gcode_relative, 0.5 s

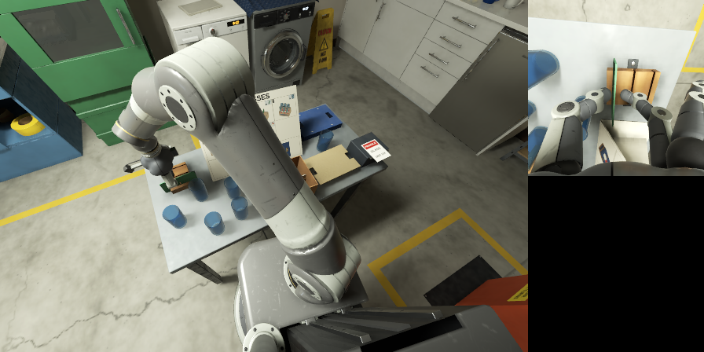R 509 380 85, 7 1 -100, 97 22 7, 14, tips 0 -20 175, 30 123 159, 0 18 178, -30 124 157. Base. Camera 8 140 772, 52 -13 -84, -24 -97 0

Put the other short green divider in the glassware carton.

G91 G1 X0.4 Y0.2 Z-7.5 A0.0 B0.0 C0.0 S13.0
M100 (thumb) 0.0 2.1 0.0
M100 (middle) 0.0 -2.1 0.0
